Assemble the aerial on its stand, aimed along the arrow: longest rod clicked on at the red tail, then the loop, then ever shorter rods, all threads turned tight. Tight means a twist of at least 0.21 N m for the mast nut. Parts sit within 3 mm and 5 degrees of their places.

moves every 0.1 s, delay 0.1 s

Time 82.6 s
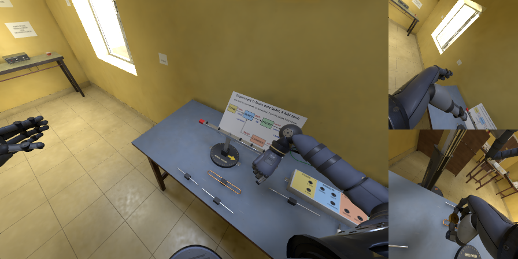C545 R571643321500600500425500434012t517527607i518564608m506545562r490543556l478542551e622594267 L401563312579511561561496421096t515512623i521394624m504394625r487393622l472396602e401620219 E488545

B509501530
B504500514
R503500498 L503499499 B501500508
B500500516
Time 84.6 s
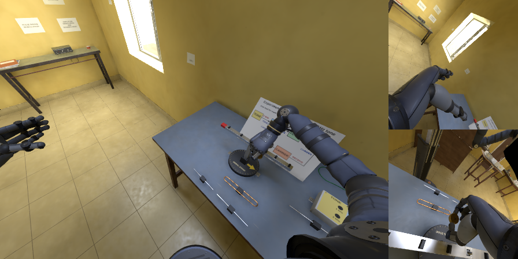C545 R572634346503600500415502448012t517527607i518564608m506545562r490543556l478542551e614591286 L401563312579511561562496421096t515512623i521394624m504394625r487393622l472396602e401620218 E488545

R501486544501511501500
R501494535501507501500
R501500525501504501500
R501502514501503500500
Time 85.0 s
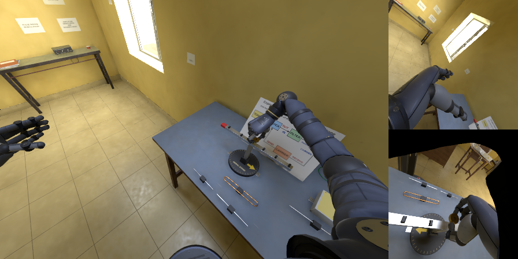C545 R572630364500600499408500460012t517527607i518564608m506545562r490543556l478542551e603589301 L401563312579511561562496421096t515512623i521394624m504394625r487393622l472396602e401620218 E488545

R501501505
R501500501
hold
hold
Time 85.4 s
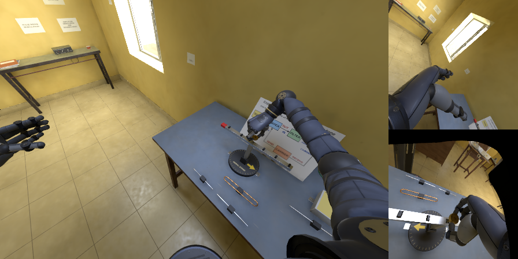C545 R572630366501600500408501462012t517527607i518564608m506545562r490543556l478542551e602588302 L401563312579511561561496421096t515512623i521394624m504394625r487393622l472396602e401620218 E488545

hold
R499503500500500501500
R499507500
R500509500
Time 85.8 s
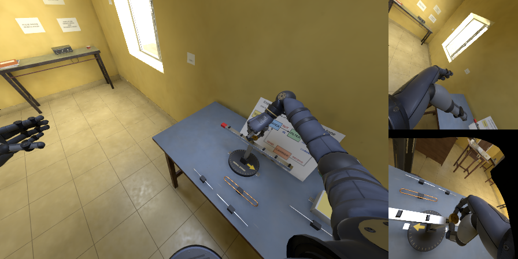C545 R572632366500600500408500462012t517527607i518564608m506545562r490543556l478542551e602589302 L401563312579511561561496421096t515512623i521394624m504394625r487393622l472396602e401620218 E488545

R500509500
R499509500
R499508500
R500505500
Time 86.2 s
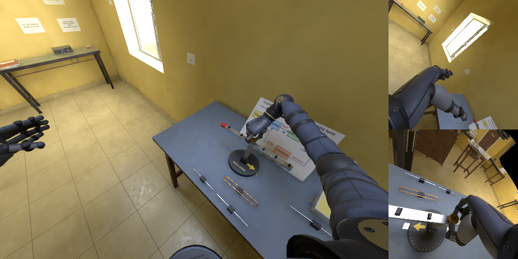C545 R572635366500600500408500462012t517527607i518564608m506545562r490543556l478542551e601590302 L401563312579511561561496421096t515512623i521394624m504394625r487393622l472396602e401620218 E488545

hold
hold
hold
R501500500500503500500
R501500500500521500500
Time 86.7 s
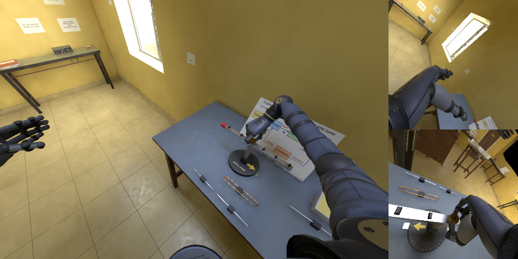C545 R572636366500600500407500462012t517528607i518564608m506545562r490543556l478542551e601590302 L401563312579511561561496421096t515512623i521394624m504394625r487393622l472396602e401620218 E488545

R501500500500540500500
R502500500500548500500
R502500500500550500500
R501500500501550500500
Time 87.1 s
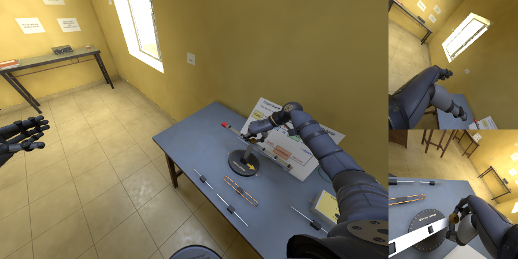C545 R572636367500600500402501520012t517528607i518564608m506545562r490543556l478542551e609594291 L401563312579511561561496421096t515512623i521394624m504394625r487393622l472396602e401620218 E488545

R501500500501550500500
R500500499500549501500e509507471
R500500499500547501500e497517478
R500500500500548500500
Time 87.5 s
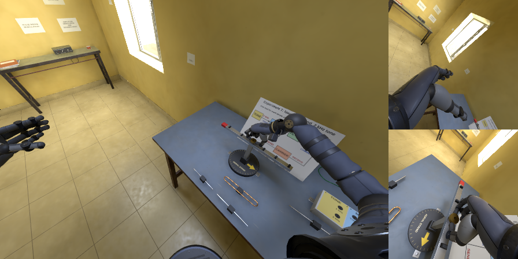C545 R573636366500600500442500582012t517528607i518564608m506545562r490543556l478542551e617595276 L401563312579511561561496421096t515512623i521394624m504394625r487393622l472396602e401620218 E488545

R500500500500550500500
R500500500500550500500e473529502
R500500500500550500500
R500500499499551499500
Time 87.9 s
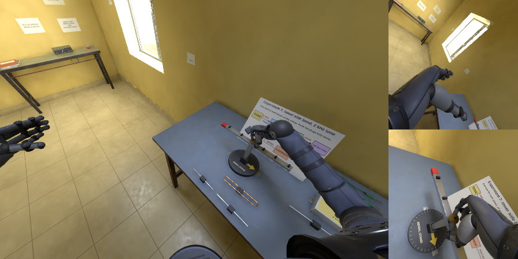C545 R573636366499600501523500597012t517528607i518564608m506545562r490543556l478542551e606609273 L401563312579511561561496421096t515512623i521394624m504394625r487393622l472396602e401620218 E488545

R500500499499551499500
R499500500499550500500
R498500500499547500500t500504498i501494498
R498500499499531499500t500502499i500498499
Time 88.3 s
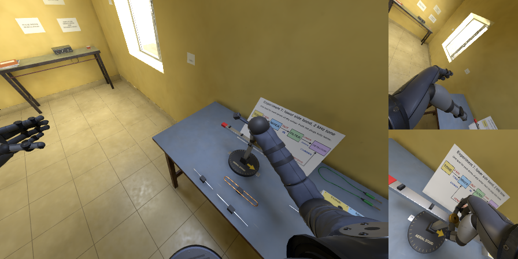C545 R573636366499600501578500562012t517528607i518564608m506545562r490543556l478542551e592616281 L401563312579511561562496421096t515512623i521394624m504394625r487393622l472396602e401620218 E488545

R499500499499509499500t500499500i500501500
R501500500499482499500t500498500i500502500
R501500500499459500500t500496500i500502499e538491479
R501500500499449500500t500495501i500503500
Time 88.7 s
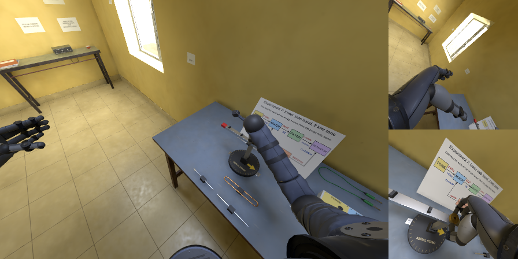C545 R573636366500600500570500571016t517525607i518567608m506545562r490543556l478542551e593616281 L401563312579511561561496421096t515512623i521394624m504394625r487393622l472396602e401620218 E488545

R500500500500447500500t499496500i499503500
R499501500500446501500t499499500i499503500m500499502r500499502l500499501
R498500501500446501500t500501499m500499507r500498504l500499503
R499499501500448501500m500499508l500498506
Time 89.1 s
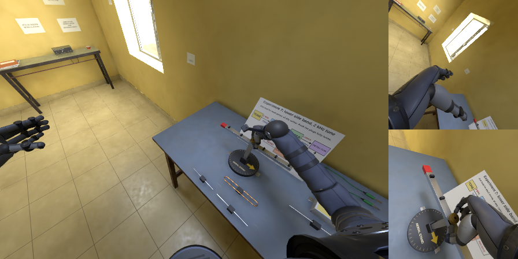C545 R573637366500600500496500600020t516522607i517570608m506544564r490542557l478541552e611605272 L401563312579511561561496421096t515512623i521394624m504394625r487393622l472396602e401620218 E488545

R500499501500451501500m500499507r500499506
R500500501501452501500m500500505l500499503
R499500501501453501500m500500504r500500504l501500502
R499499501500452501500l501500502
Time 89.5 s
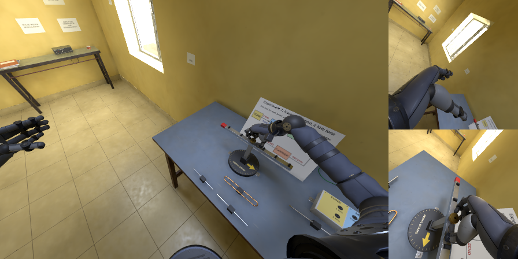C545 R573637366501600500437500578019t517523607i517570608m506543572r490541563l478539556e617596275 L401563312579511561561496421096t515512623i521394624m504394625r487393622l472396602e401620218 E488545

R499499501500450501500r500500502
R499499500500448501500t501505500i501495500r500499502l500500502
R499500500500447500500
R498500500500447500500i501495500
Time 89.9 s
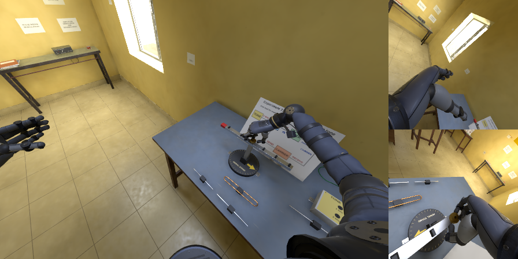C545 R573636366500600500401500512016t517525607i517568608m506544574r490540565l479539559e612593288 L401563312579511561562496421096t515512623i521394624m504394625r487393622l472396602e401620218 E488545

R498499500500447500500t500500499
R499499499500457500500i500497499
R500499500500479499500t499502498i500495497m500500497r500500498l501500498
R501500500500505499500t500505498i501494497r500500497
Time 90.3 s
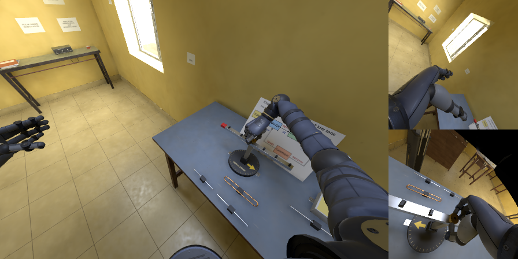C545 R572636366499600500416499446014t517526606i517566608m506544574r490540566l478539559e599589305 L401563312579511561562496421096t515512623i521394624m504394625r487393622l472396602e401620218 E488545

R502500499500531500500m500500497l501500497
R502500499500547500500t500506499i501494498m500500497r500500497
R502500500500552500500m500500497r500500497l501500498
R502500500500553500500m500500497l500500498
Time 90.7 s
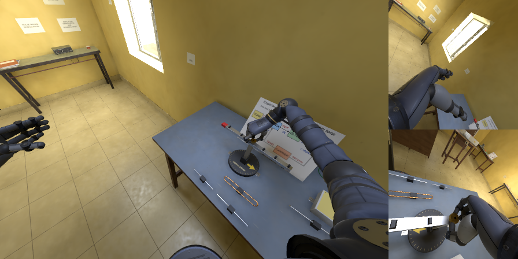C545 R572637366500600500400500493012t517528606i518565607m506544570r490540562l479539556e605592297 L401563312579511561561496421096t515512623i521394624m504394625r487393622l472396602e401620218 E488545

R501500500500554500500i501493498m500500497r500500497l500500498
R500500500501553500500
R499500500501550500500t501505498m500500497r500501497l500501498e507513467
R500500499501549501500e491527474
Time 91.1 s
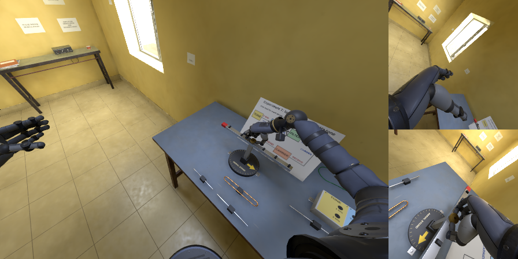C545 R573636366500600500432500573012t516528606i518565608m506544566r491540559l479540554e617596277 L401563312579511561561496421096t515512623i521394624m504394625r487393622l472396602e401620218 E488545

R501500500500550500500
R500500500500550500500m500501498r499501498l500501498e480527492
R500500500500551500500
R501500499500553499500
